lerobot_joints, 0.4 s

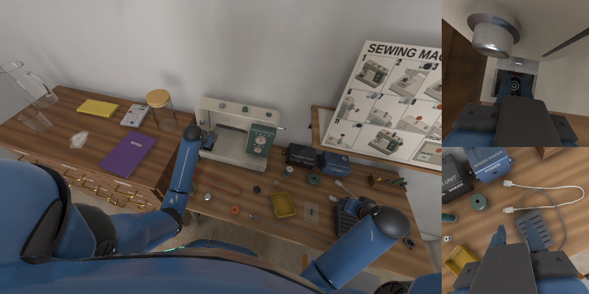R joints 39 -8 135 9 -98 -15, 388 -418 108, 47 -17 -87, -35 -94 0, 44. L joints -2 11 105 1 -88 -3, 594 197 69, 48 -3 -88, -8 -100 -1, 20. Torso joints 561. Base. Camera 101 15 757, 57 12 -81, 20 -98 0
{"right_j1.pos": 38.7, "right_j2.pos": -8.1, "right_j3.pos": 135.1, "right_j4.pos": 9.2, "right_j5.pos": -98.2, "right_j6.pos": -14.7, "right_grip.pos": 47, "left_j1.pos": -1.7, "left_j2.pos": 11.3, "left_j3.pos": 105.3, "left_j4.pos": 0.8, "left_j5.pos": -87.9, "left_j6.pos": -2.7, "left_grip.pos": 21, "t1.pos": 560.5, "forward.pos": 0.0, "left.pos": 0.0, "turn_left.pos": 0.0}

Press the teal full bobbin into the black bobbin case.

{"right_j1.pos": 38.7, "right_j2.pos": -8.1, "right_j3.pos": 135.0, "right_j4.pos": 9.2, "right_j5.pos": -98.2, "right_j6.pos": -14.7, "right_grip.pos": 47, "left_j1.pos": -1.7, "left_j2.pos": 11.2, "left_j3.pos": 105.1, "left_j4.pos": 0.8, "left_j5.pos": -87.8, "left_j6.pos": -2.7, "left_grip.pos": 37, "t1.pos": 560.4, "forward.pos": -0.2, "left.pos": 0.2, "turn_left.pos": 0.0}
